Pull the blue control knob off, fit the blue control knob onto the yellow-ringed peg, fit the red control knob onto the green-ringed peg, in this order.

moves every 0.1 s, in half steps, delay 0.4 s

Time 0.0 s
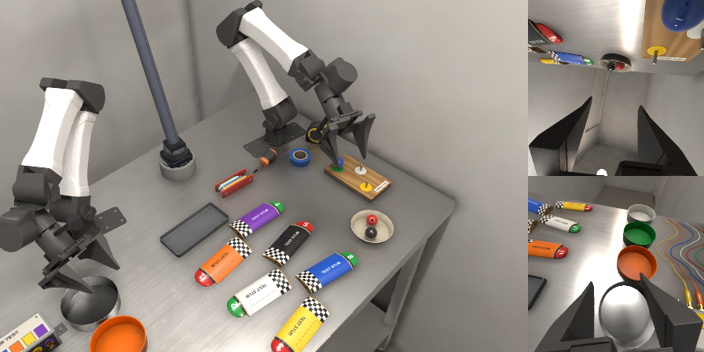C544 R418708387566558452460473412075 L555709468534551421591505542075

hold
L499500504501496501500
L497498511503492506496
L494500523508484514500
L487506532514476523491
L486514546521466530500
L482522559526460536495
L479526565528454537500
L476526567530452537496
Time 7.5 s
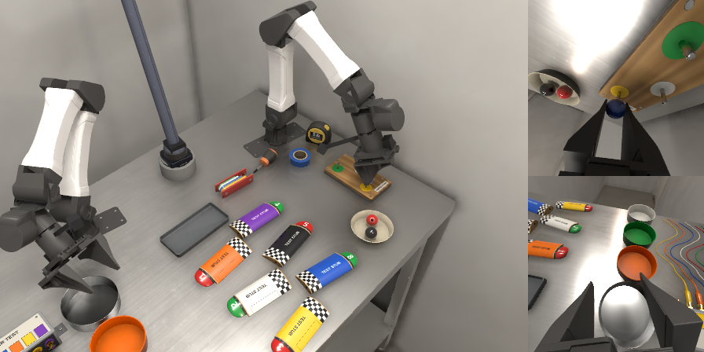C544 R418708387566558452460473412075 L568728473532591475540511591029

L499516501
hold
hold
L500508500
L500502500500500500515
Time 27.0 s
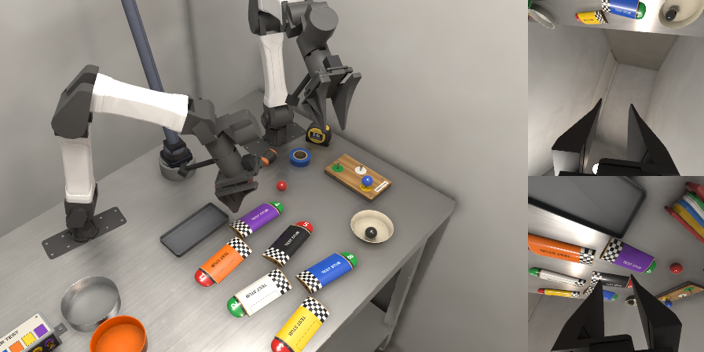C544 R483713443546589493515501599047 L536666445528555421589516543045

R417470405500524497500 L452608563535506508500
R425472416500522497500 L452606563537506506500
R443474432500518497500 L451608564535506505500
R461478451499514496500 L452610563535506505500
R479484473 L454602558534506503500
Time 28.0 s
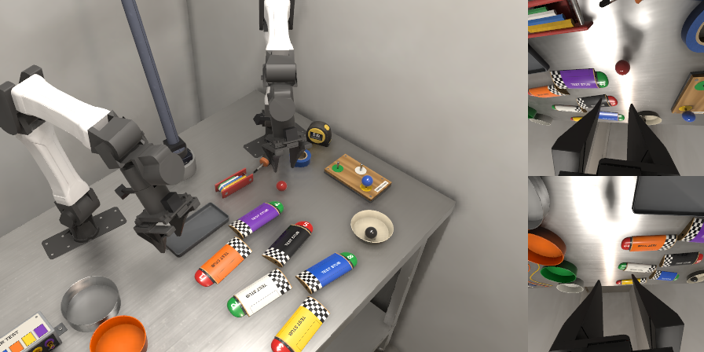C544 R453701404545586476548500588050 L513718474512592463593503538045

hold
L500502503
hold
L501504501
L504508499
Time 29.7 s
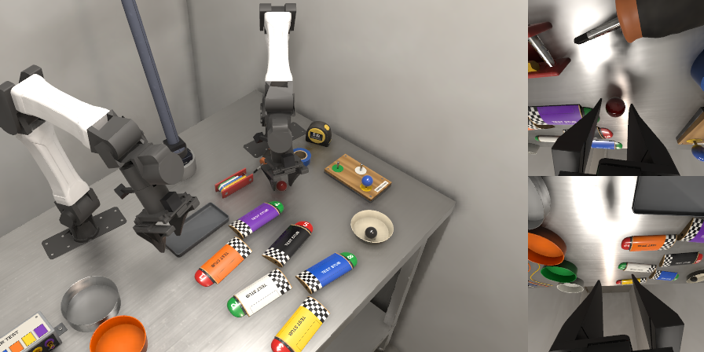C544 R452700404545586476548500588050 L513736477512595471593500537045

L499502501501502501460
L500502503500500500462
hold
L500494500
L501482496499500501500
L509468497497496500500
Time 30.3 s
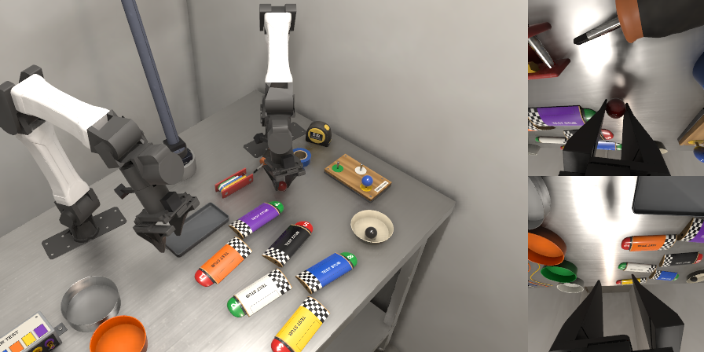C544 R452700404545586476548500588050 L513736476511595471593500537029

L517458500497492500500
L537454509497484500500
L560456520499474499500
L581462530500466500500
L595470536500462500500
L602476540500458500500
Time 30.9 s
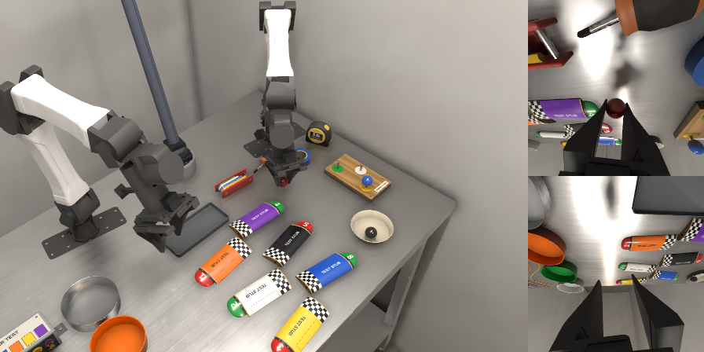C544 R452700404545586476548500588050 L514731477512595471592500539029

L602480543501458501500
L593484539501464501500
L577494528500472500500
L553506521497480500500
L527514513499488501500
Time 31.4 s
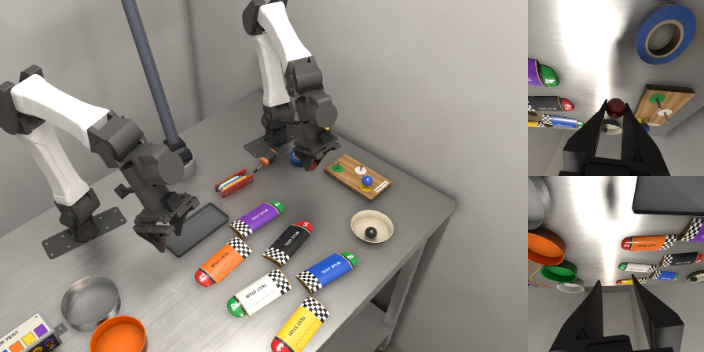C544 R452700404545586476548500588050 L534723484521595476576500564029

L510512507
L501508504501500501500
L499504501
hold
hold
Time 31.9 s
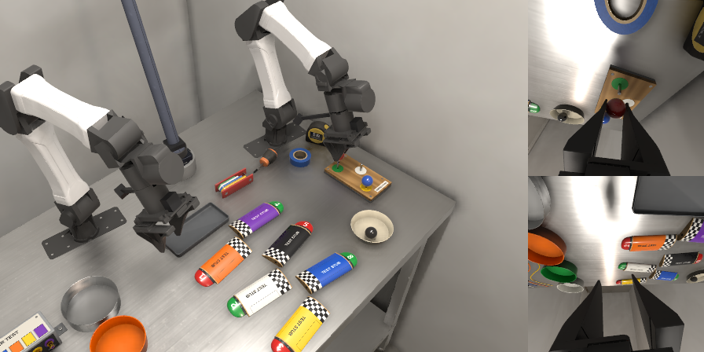C544 R452700404545586476548500588050 L550723491526595481559500581029

L499508501
L500514503499500501500
L500516503
L500514503
L500512500
L500510500
hold
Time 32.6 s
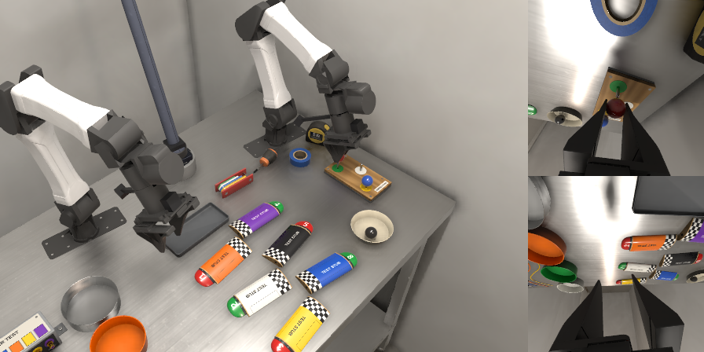C544 R452700404545586476548500588050 L551725491525595481559500581029

hold
hold
L500510500
L500514500
L500518500
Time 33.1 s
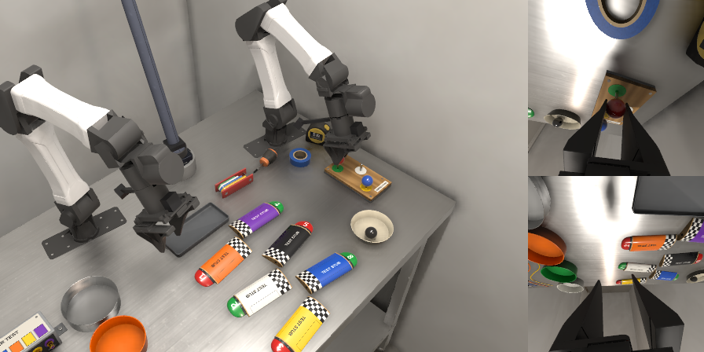C544 R452700404545586476548500588050 L551727492525595481559501581029

L500518500
L500520500
L500518500
L500516500
hold
hold
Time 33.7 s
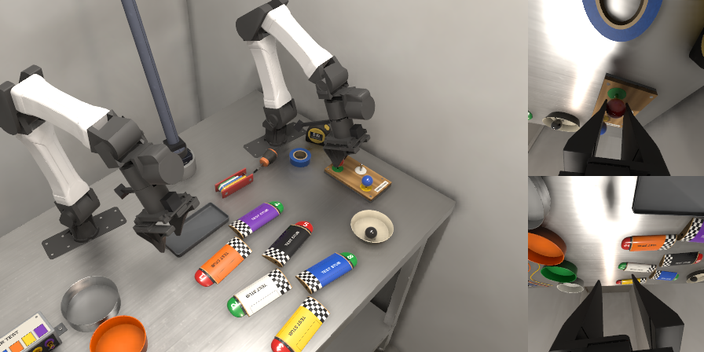C544 R452700404545586476548500588050 L551729492525595481559501581029

L500508500
L500502500500500500517
hold
L501502501
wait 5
L500500500
L500488500499500499500
L499470501499500499503
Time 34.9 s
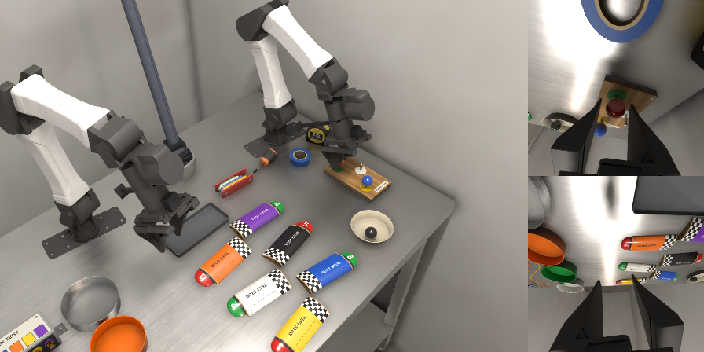C544 R452700404545586476548500588050 L551729492525595481559501581046

L496444504
L491424508499500499506
L487408510
L487404512
L488420511
L490444507500500500500
L494470506
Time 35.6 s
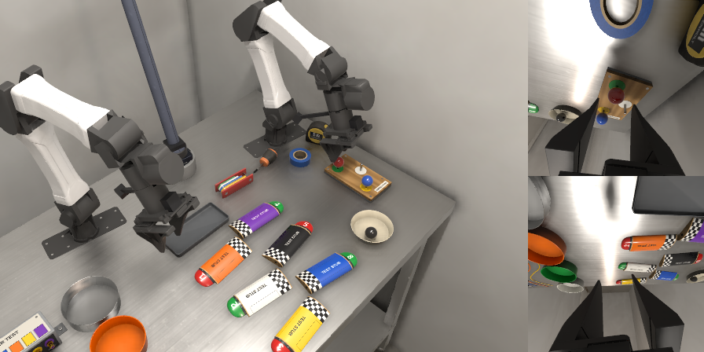C544 R452700404545586476548500588050 L550720492526595480559501581054

L499486501500500500503
hold
hold
hold
hold
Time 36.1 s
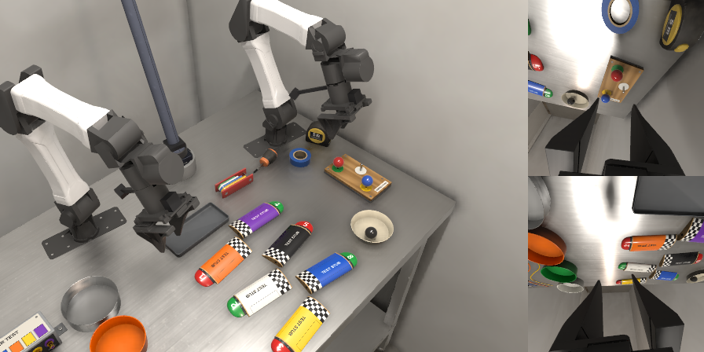C544 R452700404545586476548500588050 L547704494526595480559501581054

hold
hold
hold
hold
hold
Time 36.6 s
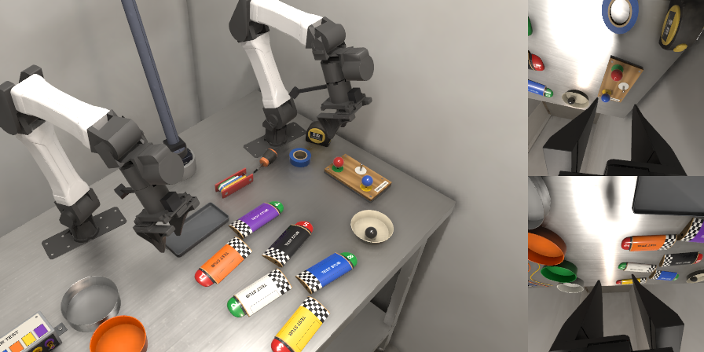C544 R452700404545586476548500588050 L547704494526595480559501581057

hold
hold
hold
hold
hold
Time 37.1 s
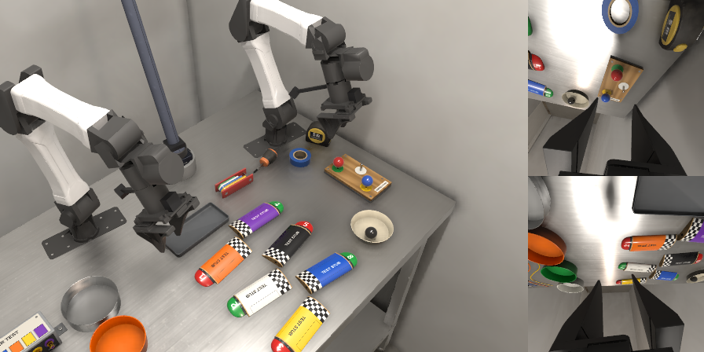C544 R452700404545586476548500588050 L547704494526595480559501581057

done
